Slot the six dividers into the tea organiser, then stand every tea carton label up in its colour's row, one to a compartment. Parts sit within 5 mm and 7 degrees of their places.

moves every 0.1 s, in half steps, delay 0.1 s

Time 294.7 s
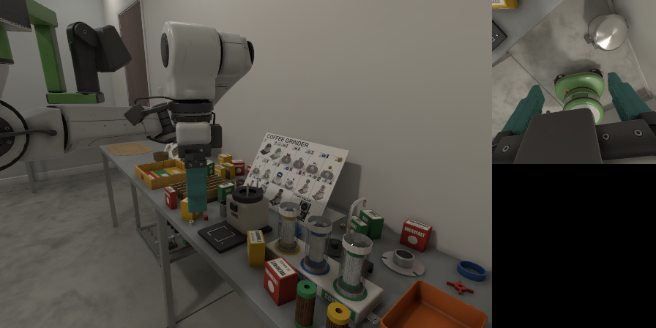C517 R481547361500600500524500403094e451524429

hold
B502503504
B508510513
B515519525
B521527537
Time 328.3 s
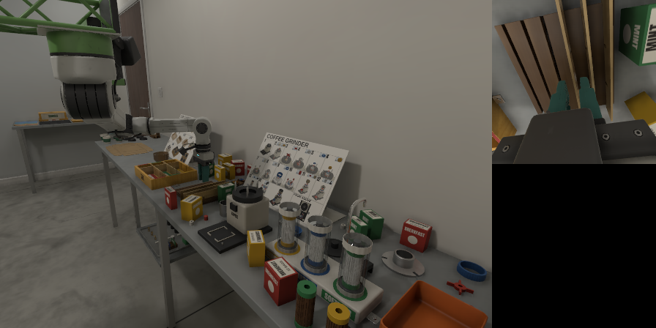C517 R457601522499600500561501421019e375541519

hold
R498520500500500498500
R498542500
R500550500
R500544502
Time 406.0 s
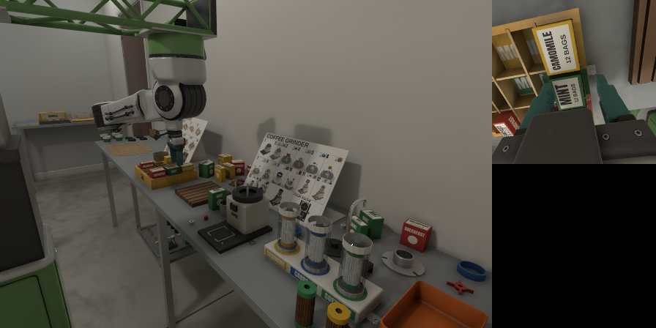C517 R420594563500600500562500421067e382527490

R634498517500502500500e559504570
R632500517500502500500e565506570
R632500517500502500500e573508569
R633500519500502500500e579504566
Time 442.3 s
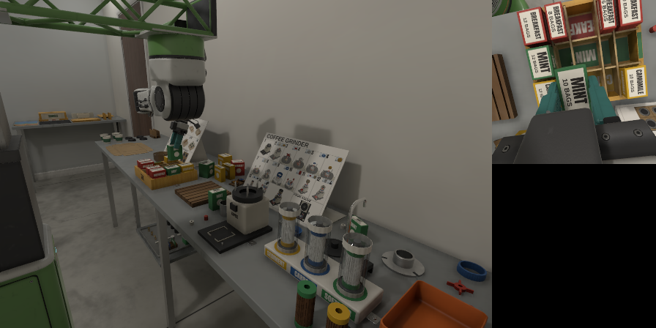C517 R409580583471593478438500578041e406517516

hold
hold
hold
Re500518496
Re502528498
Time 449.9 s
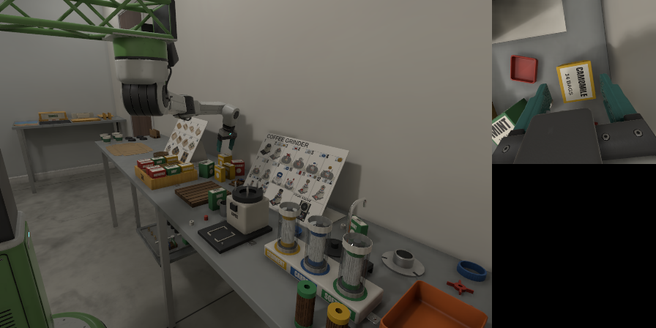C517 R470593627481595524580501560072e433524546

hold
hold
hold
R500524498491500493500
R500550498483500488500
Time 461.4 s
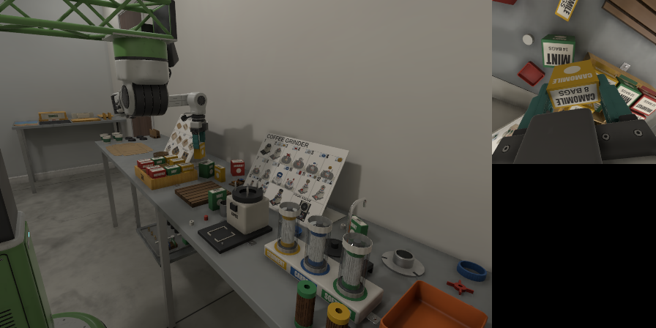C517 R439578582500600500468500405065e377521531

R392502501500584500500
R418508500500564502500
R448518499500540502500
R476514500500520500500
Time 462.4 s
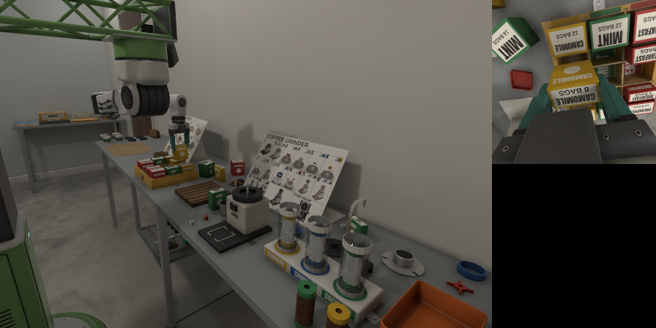C517 R417581583500600500421500438065e363521520

R500552500e504520500
R500560500e506526499
R500552500
R500554500
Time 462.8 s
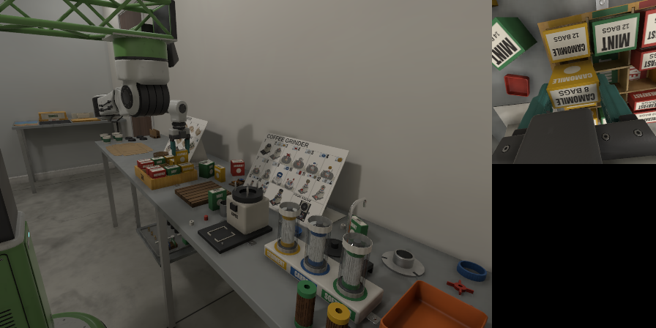C517 R417589583500600500421500438065e364524520

R502556500
R500552500
R500542500
R500522500
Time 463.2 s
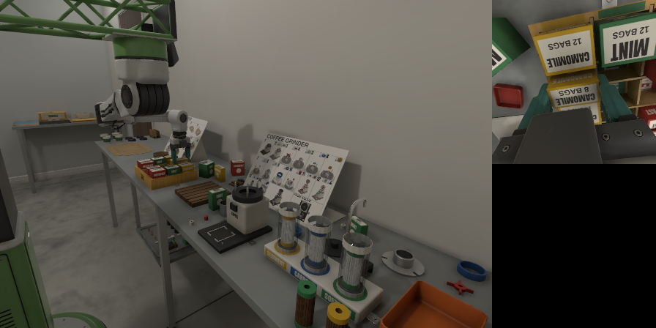C517 R417601583500600500421500438065e365531520

hold
hold
R500500498500500500510
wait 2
R500500500
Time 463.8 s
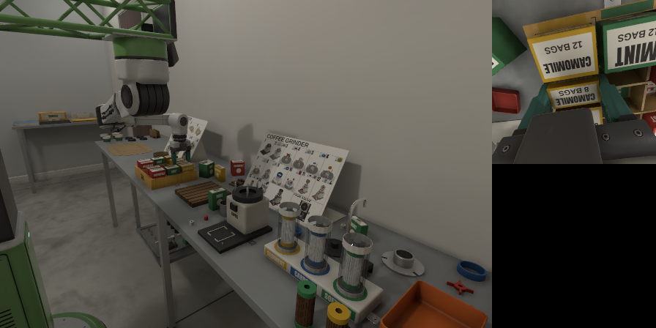C517 R417604583500600500421500438065e366533520

hold
hold
hold
hold
R500472500500500500505
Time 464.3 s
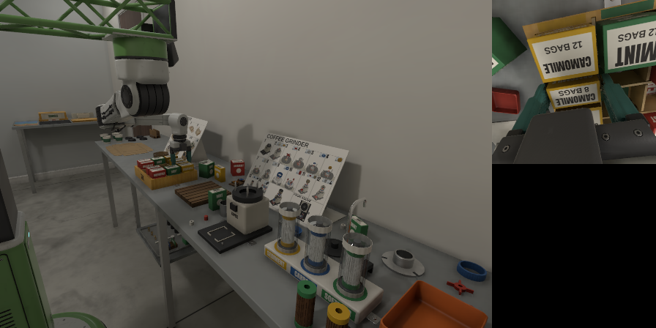C517 R417604583500600500421500438075e366533520

R508446501500502500500e497466508
R545444510500508500500e519464530
R588460517500514500500
R619480522500518500500
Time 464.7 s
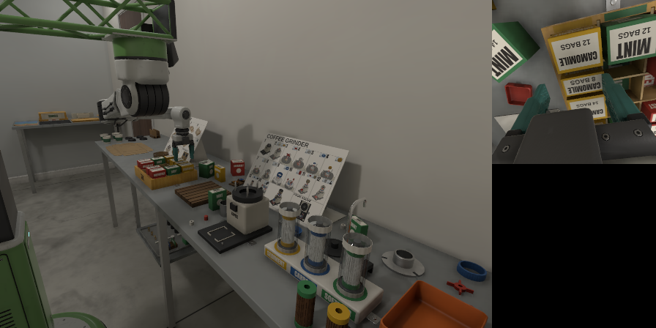C517 R423595584500600500419500441080e367528522

R627492525500520500500
R631500525500522500500e599496562
R633500525500522500500e606494558
R633498525500522500500e612494551
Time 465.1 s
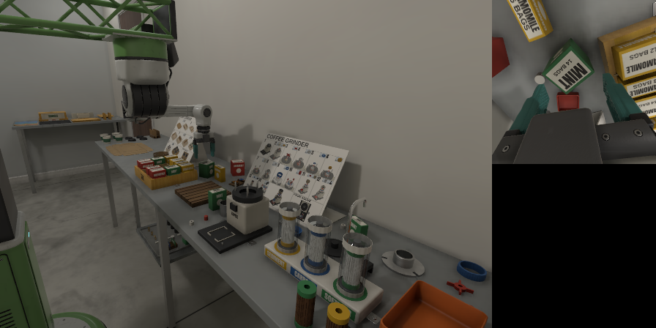C517 R450593589499600500411499454080e385527535

R631500525500520500500e617500543
R627498525502520498500e620498536
R621500524502520498500e615496525
R597500520502516500500
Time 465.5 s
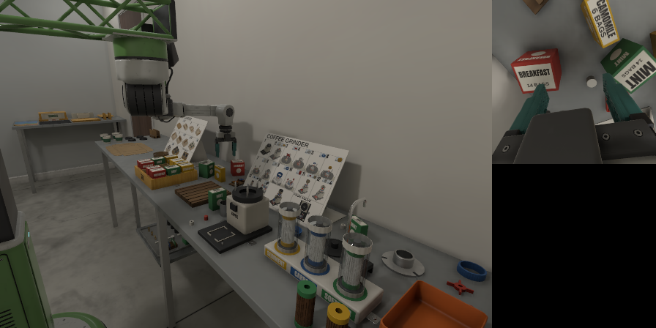C517 R478593594500600499405500468080e409526544

R568500515502510500500
R535498509
hold
hold
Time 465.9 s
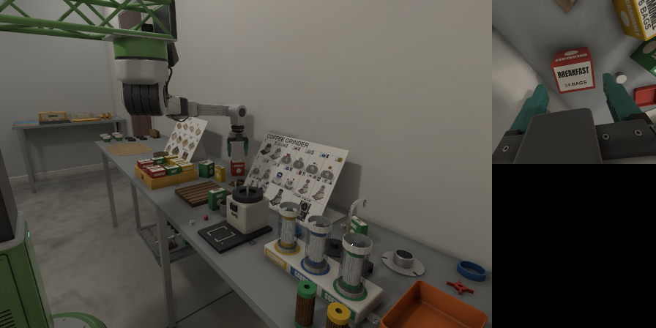C517 R491593596500600500403500474080e426526546

R498500500500502500500
hold
hold
hold
R500524500500498500500
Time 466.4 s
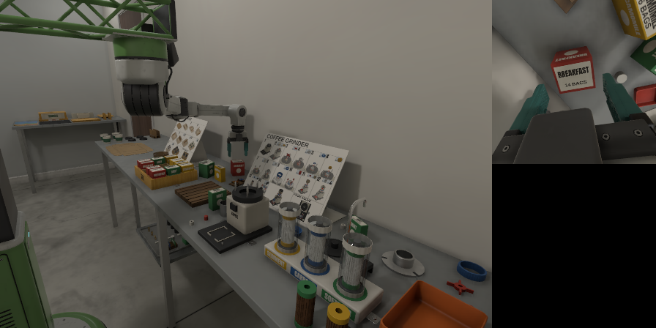C517 R490594596500600500403500475080e426526546

R500550500
R500562498
R500550498
R500530498
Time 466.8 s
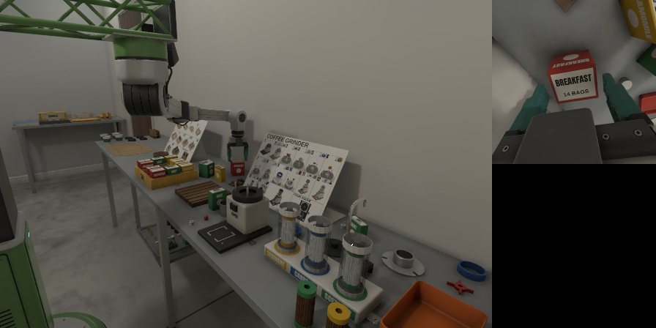C517 R490602596500600500403499474080e427530545

R498510500
hold
R500498500500500500483
hold
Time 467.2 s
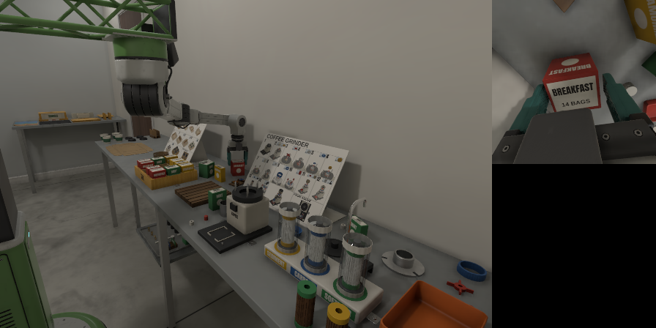C517 R490606596500600500403499474080e428532545

hold
hold
hold
hold
hold
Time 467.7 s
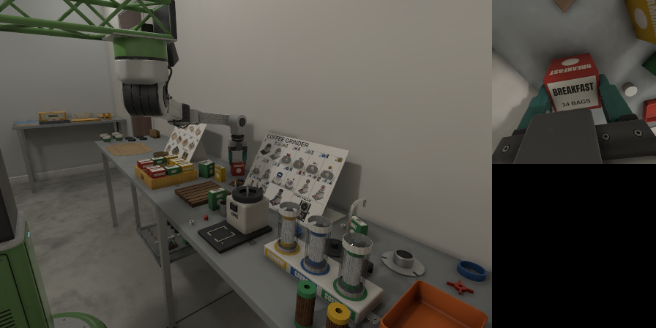C517 R490606596500600500403499474066e428532545

hold
R500470500500500500497
R500438500e487462507
R498406500500498500500
R490394497500492500500
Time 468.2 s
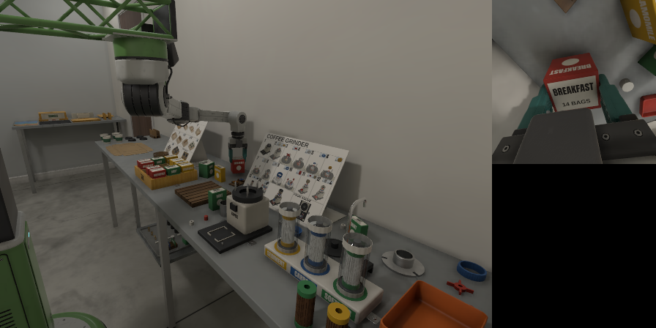C517 R490600596500600500403500474065e427529545

R463402490500466500500
R432424483500438500500e421482494
R411456479500418500500e406498485
R401484476500408500500e399502478
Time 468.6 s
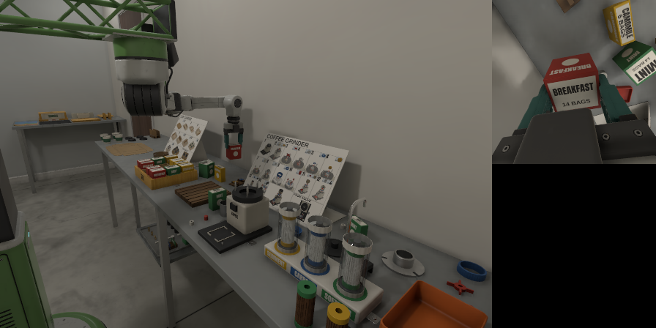C517 R483580594500600500412500452065e416521546

R397498476498406500500e401504472
R397500474498404500500
R399500474498404500500
R397500474500404500500
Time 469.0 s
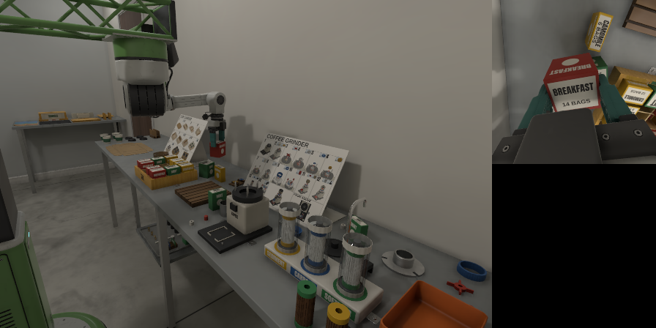C517 R462578590500600500462500408065e395522541

R397500474500404500500e419512454
R397500474498404500500e423506451
R399500474498406500500
R399500474498406500500
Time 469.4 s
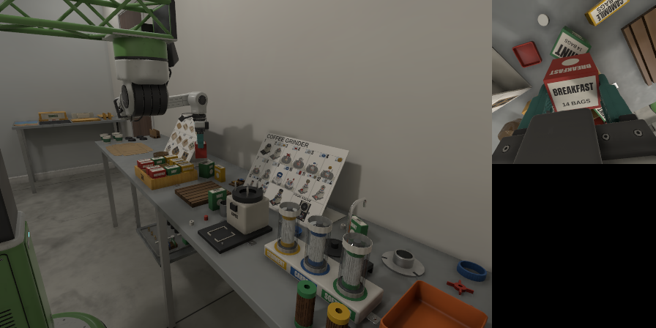C517 R440578584500600500530500405065e377525531

R399498476500404500500
R397500476498404502500e440508440
R397500474498404502500e446504441
R399498474500406500500e450508439
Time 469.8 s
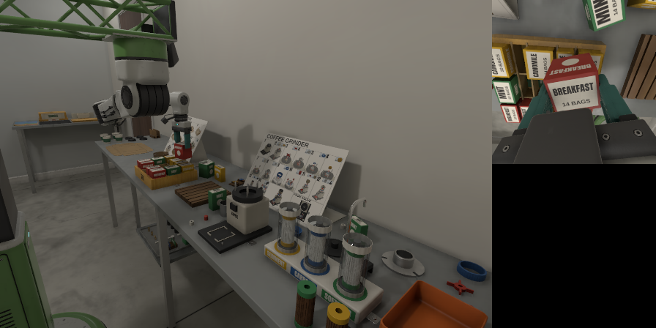C517 R418578579500600500584500447065e363528519

R399498474500406500500
R399500474500404500500
R401500476500406500500
R407500477500412500500e471508447
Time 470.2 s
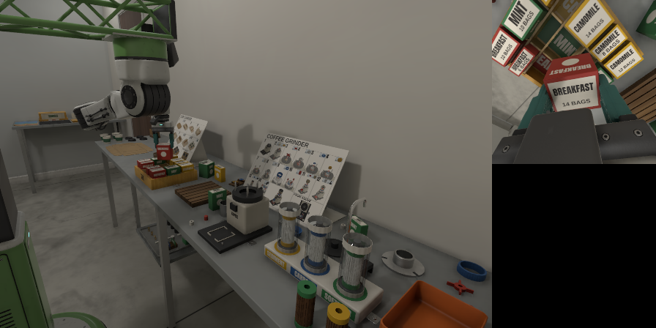C517 R397578574500600500599500513065e353531505

R428510481498432500500
R452518487498456500500
R477514494500478500500
R492504499
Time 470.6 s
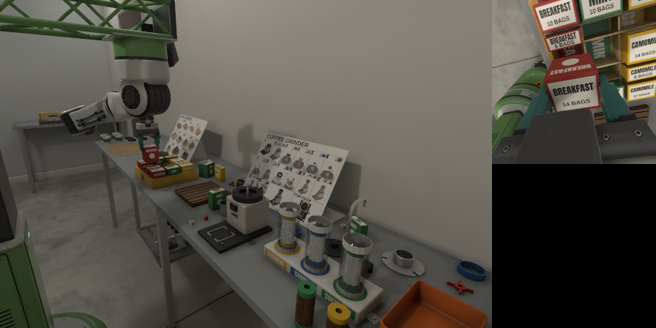C517 R381580571500600500580500560065e348534496

hold
hold
R502526500500502502500
R502552500
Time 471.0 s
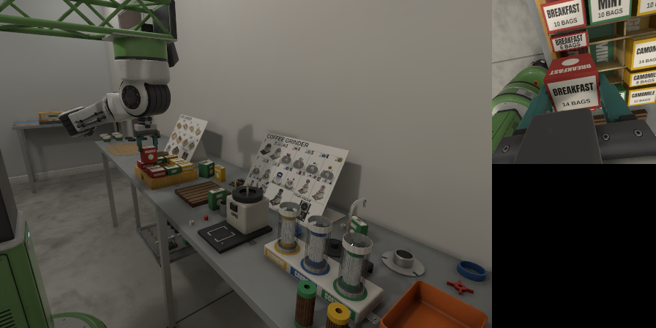C517 R380581570500600500578500562065e348534495

R500560500
R500552500e505524491
R500552500e505520493
R500556500e507524493
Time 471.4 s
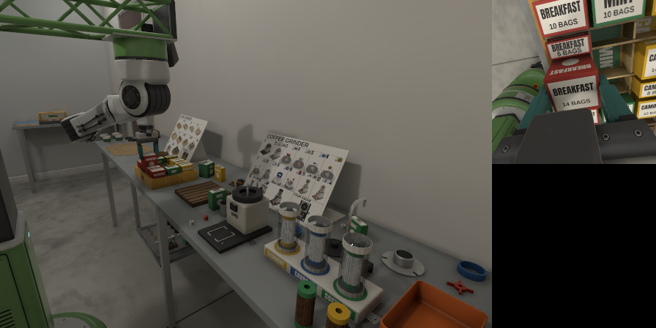C517 R380592570500600500579500562065e349540494

R500552500e507524493
R500542498
R500522500
hold
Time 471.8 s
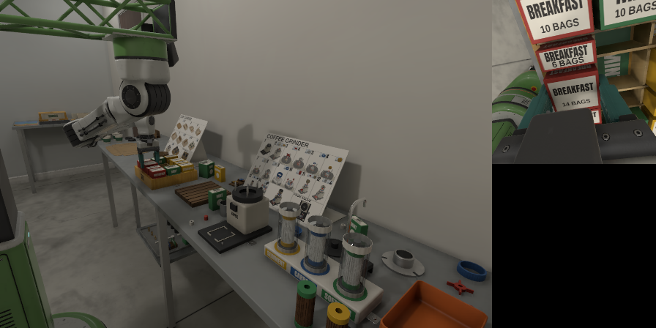C517 R380603570500600500579500562065e351545493

R502500500
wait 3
R500500500500500500510
hold
hold
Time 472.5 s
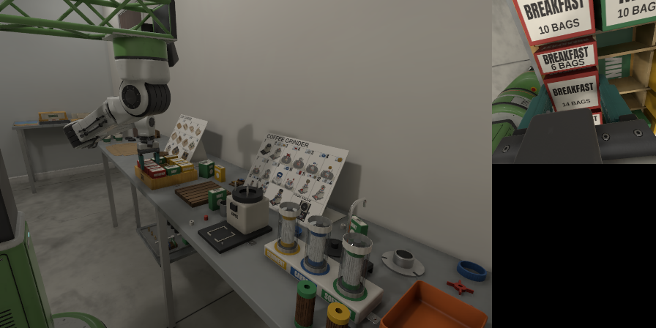C517 R380604570500600500579500562065e351545493

hold
hold
hold
R500472500
R508448501500504500497
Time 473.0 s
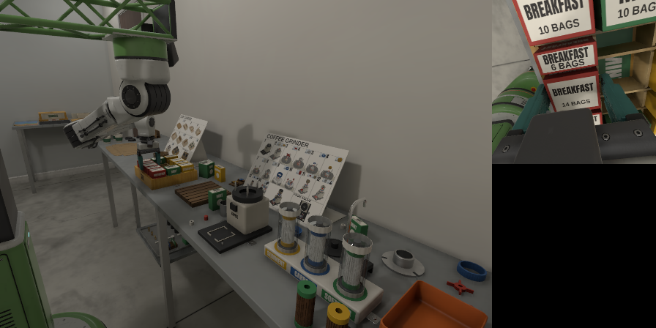C517 R380604570500600500579500562075e351545493

R543446510500520500500
R580460520500540500500e517476553
R609478529500554500500e531480567
R620492532500558500500e542486574
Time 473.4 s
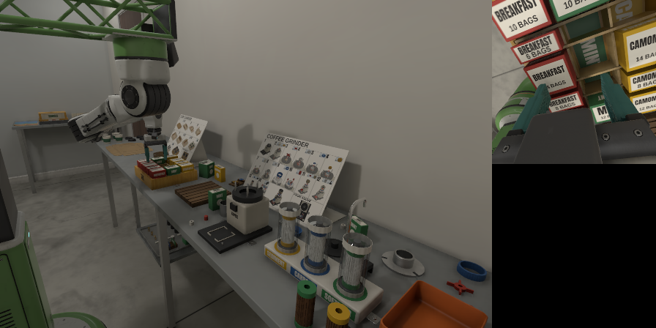C517 R392594573499600500589500545072e352541499

R628500531500560498500e552492577
R626500532500562498500e560492578
R626498532500562500500e568490578
R626500532500560500500e576488577
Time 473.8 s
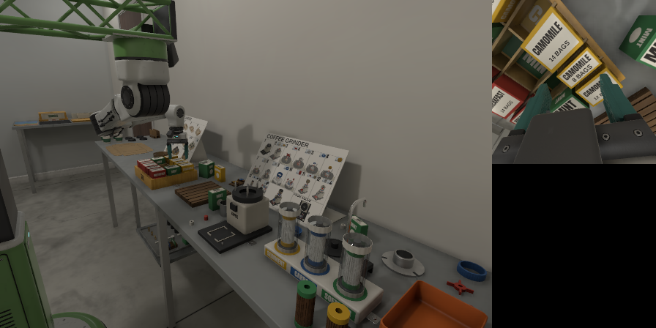C517 R418593580500600500600500502072e363538515

R622500532500558500500e579488570
R613500529500556500500e579488562
R593498523502544500500e567490548
R564498516502530498500e547492531
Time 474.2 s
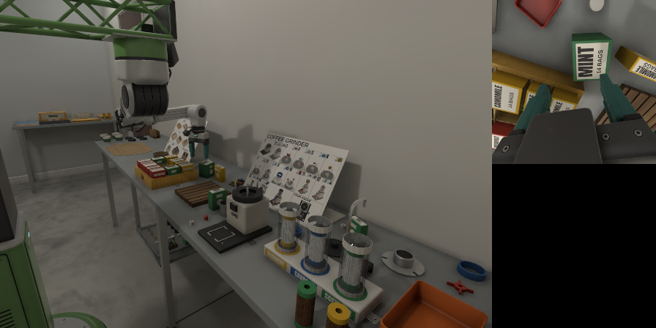C517 R443593586499600500592500461072e380536530

R533498509500516498500e523496514
hold
hold
hold
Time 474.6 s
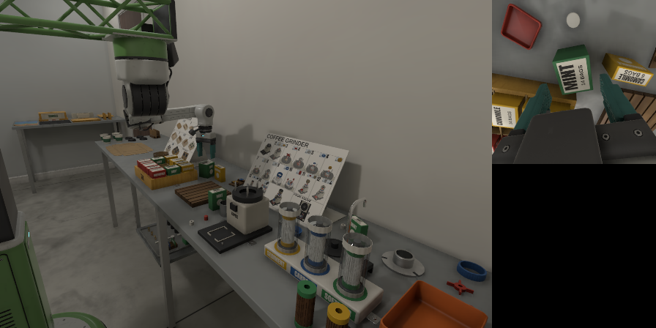C517 R450593587500600499588500452072e387534534

hold
R500526500
R500552500
R500562498
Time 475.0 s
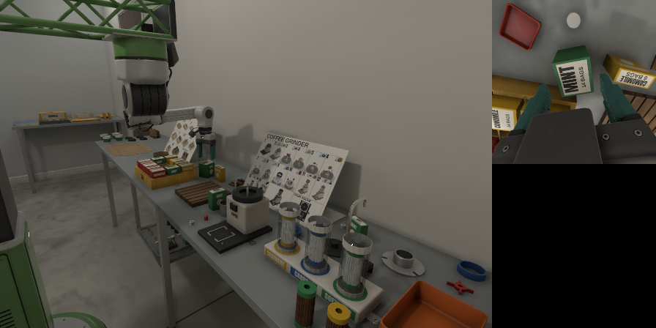C517 R450597587500600500588500452072e387536534

R500552498
R500530500
hold
hold
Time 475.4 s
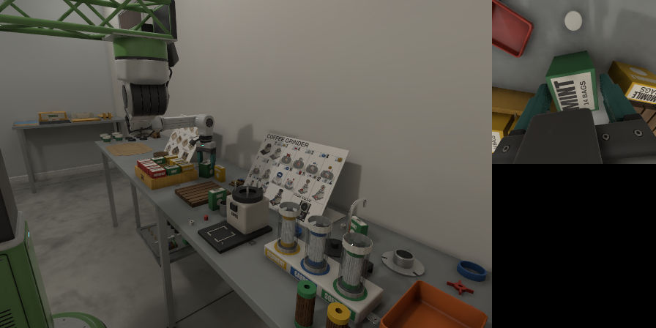C517 R449606587500600499588500452072e388541532

R500498500502500500483
hold
R500500500500500500500
hold
